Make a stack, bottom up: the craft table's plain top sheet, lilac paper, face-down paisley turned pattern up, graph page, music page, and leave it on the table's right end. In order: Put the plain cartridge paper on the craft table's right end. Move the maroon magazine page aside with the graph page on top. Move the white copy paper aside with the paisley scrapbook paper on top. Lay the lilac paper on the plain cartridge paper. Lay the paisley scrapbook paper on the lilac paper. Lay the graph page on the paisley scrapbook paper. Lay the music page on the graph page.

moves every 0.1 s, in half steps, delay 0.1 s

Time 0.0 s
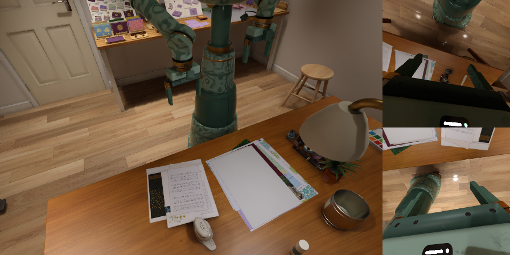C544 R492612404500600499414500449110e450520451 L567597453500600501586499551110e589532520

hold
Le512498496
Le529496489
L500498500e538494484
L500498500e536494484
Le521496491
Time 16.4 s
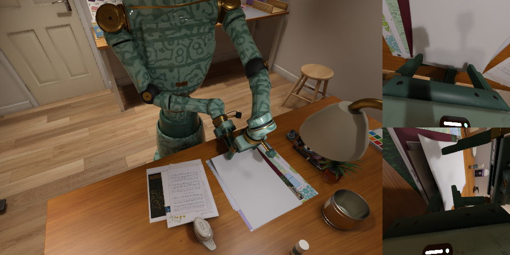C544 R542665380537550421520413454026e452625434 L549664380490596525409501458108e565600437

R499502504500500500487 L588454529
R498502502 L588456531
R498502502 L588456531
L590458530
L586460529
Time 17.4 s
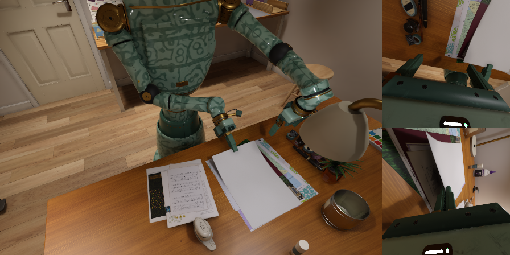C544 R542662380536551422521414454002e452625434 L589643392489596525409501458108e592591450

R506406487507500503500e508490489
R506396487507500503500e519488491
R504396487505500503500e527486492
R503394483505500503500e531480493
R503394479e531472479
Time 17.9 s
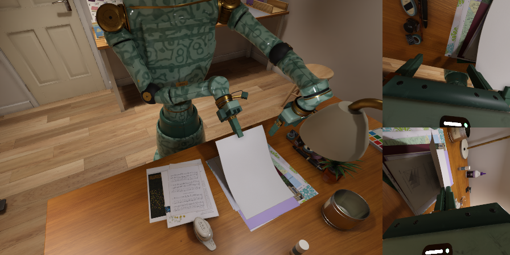C544 R544636376536556425524417449002e454623431 L589643392489596526409501458108e592591450

R499396478e525468466
R496396476498502498500e525466468
R496396474496502499500e524460462
R496400476e519454454
R497418480498500498500e514456457
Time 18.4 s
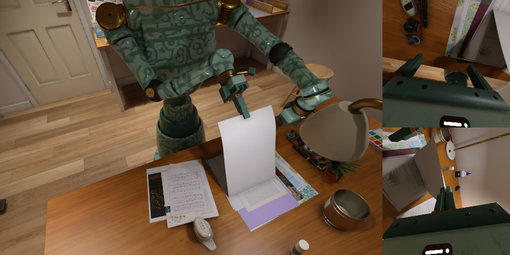C544 R543609370535556425523417449002e462614423 L589643392489596526409501458108e591591450

R498444486e507466467
R497470492498500500500
hold
R500498500
hold
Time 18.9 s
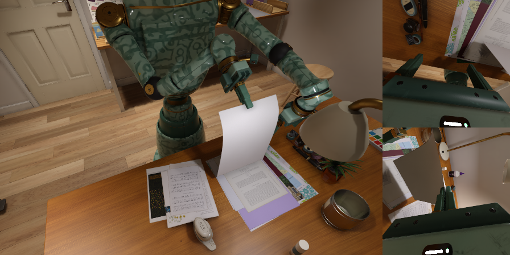C544 R543596367536554424523416451002e464606416 L589643392489596526409501458108e591591450

hold
R487500492
R467500481
R444502466
R424504455
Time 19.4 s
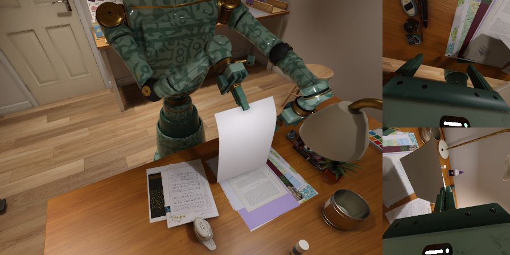C544 R538596364536554424523416451002e461607414 L589643392489596526409501458108e592591450

R415502449
R413502447e427512471
R413502447
R410502445
R410502445
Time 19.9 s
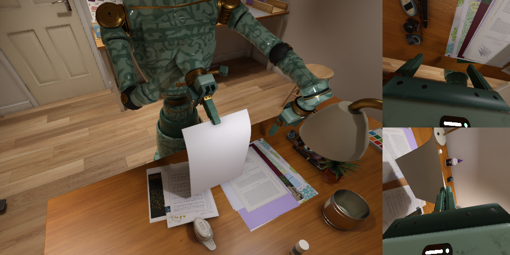C544 R514597349536554424523416451002e442612408 L589643392489596526409501458108e592591450

R413502447
R413502447
R411502447
R410504445
R412504445
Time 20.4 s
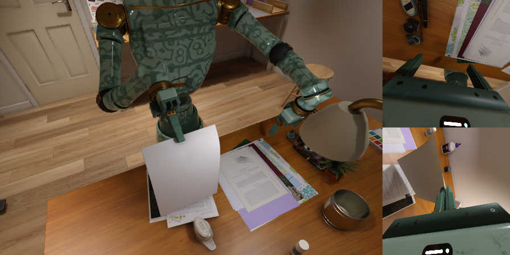C544 R492597336536554424523416451002e421611404 L589643392489596526409501458108e592591450

R414502443500500498500
R416502440
R417502438
R421502434
R424502429
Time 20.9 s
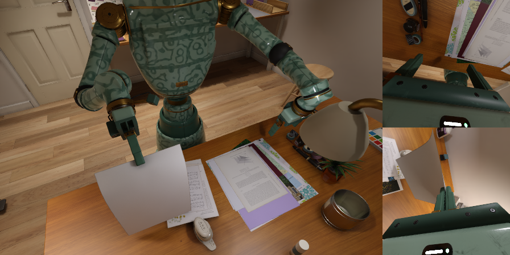C544 R466598317536553423522415452002e402606403 L589643392489596526409501458108e592591450

R428502426
R431502424
R435504421
R437504421
R439504421
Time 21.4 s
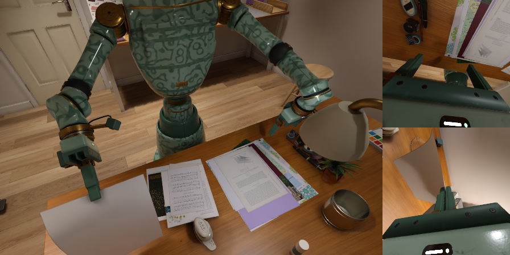C544 R446599296536553423522415452002e396598399 L589643392489596526409501458108e592591450

R437514445
R432530480
R438540520
R452542552e445540551
R465544570
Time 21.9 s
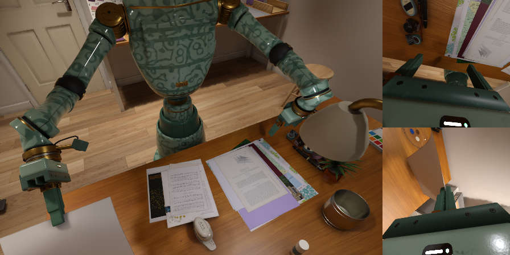C544 R428606289536553423522415452002e393594398 L589643392489596526409501458108e592591450

R469546574
R469548572500498498500
R469548572
R469550572 L486502498
R470554569e458514569 L463510494
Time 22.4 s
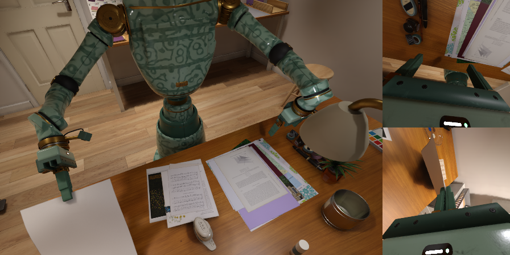C544 R420618307536552422522414453002e376602416 L589643392489596526409501458108e592591450

R472558565500500498500 L435518488
R471564561 L413522485
R475568559 L400526483
R476570554 L398528482
R479574546e493516548 L398528482498500502500
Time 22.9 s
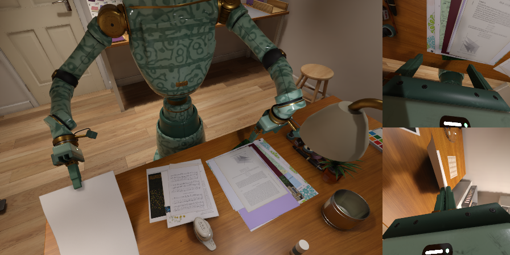C544 R412636326537551422522414454002e366605435 L567649388490596526409501458108e585595446

R482578541e502520540 L398526484
R485576535 L413522485
R488568526498500500500 L433516488
R493560519 L461510494
R496554515 L486504498
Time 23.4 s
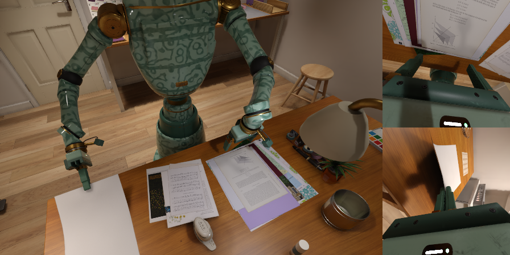C544 R407656335537551422522414454002e365609444 L544655384489596525409500458108e571600440

R498548511500500498500
R497542507
R497528505
R498512502
hold
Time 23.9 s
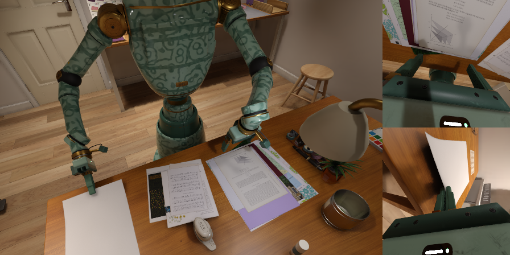C544 R406667337537550422521413455002e365608442 L543656384489596525409500458108e570600439

hold
hold
R502492498500500500524 L500520502500502500500
R502486498 L500542502
R494490515 L500556502502502500500
R483496535 L502560502500502498500
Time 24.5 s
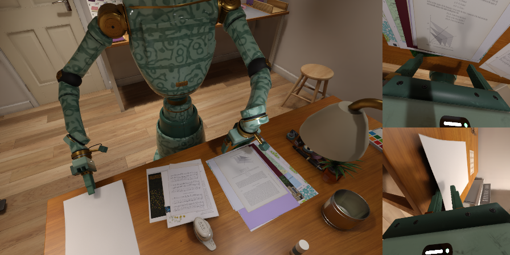C544 R407666337537550422521413454026e366608442 L543660384489596525409500459108e568602439

R478498550 L500548500
R482498555 L500534500
R503494556e502514564 L500524500
R529490554500500498505 L500518500
R562484545 L500508500500500500500
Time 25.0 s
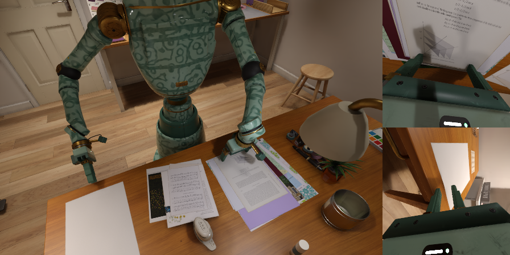C544 R403665350537550422521414454026e362607455 L543673384490596526409501460108e563605439

R588478535498500500505
R600476529e598574555
R602474528
R600474529500502500500
R600476529500502500505
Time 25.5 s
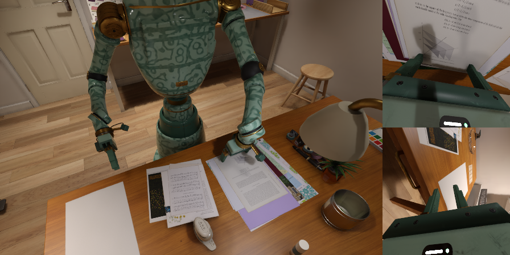C544 R426660361537550422521413455034e383625472 L543673384490596526408501460108e562605439

R600478531e598532531
R594482530e588522529
R557490517e519506503
Re448490478
R500502500e419482464
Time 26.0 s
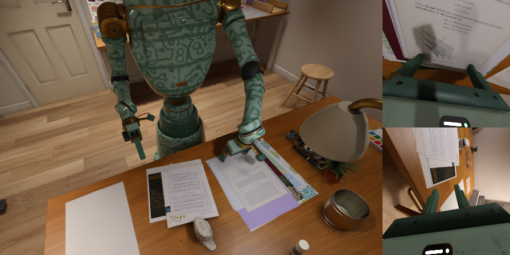C544 R449655368535550421521414454039e404632478 L543673384490596526408501460108e562605439

Re420476456
R498500502500500500500e426474453
Re431470450
R498502500e437468445
Re442464440
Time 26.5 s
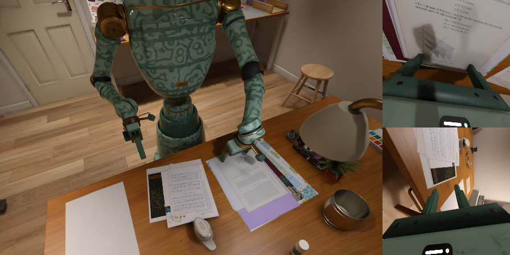C544 R449655368536550421521413455039e383626467 L543673384490596526409501460108e562605439

R500500500e450462439
R530496509e490490461
R571494525e543530491
R597496535e575550511
R601498539e586550517
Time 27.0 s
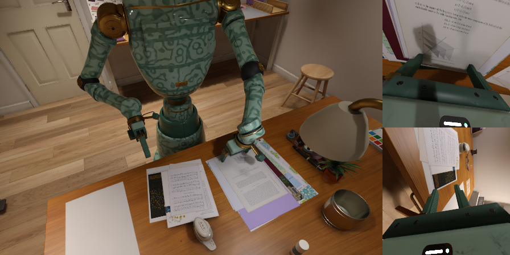C544 R457655371536550421520413454039e379623456 L543673384490596526408501460108e562605439

R601500539e590544520
R599502539500500500500e591536522
R599502539e591528522
R599504539
R597504539
